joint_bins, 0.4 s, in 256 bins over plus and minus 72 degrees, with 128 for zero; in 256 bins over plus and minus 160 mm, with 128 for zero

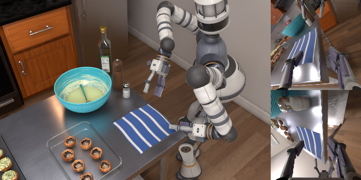R joints 134 -7 83 98 -90 -42 -16, 290 255 67, 24 64 -73, -65 -45 -61, 72. L joints 159 39 -93 130 65 -102 -45, 165 412 8, 83 -41 -39, -56 -57 -60, 78. Torso joints 431. Camera 261 1241 961, 8 -74 -67, -99 -11 0

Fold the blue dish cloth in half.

119 121 117 124 116 140 125 153 128 129 129 128 129 129 128 167 128
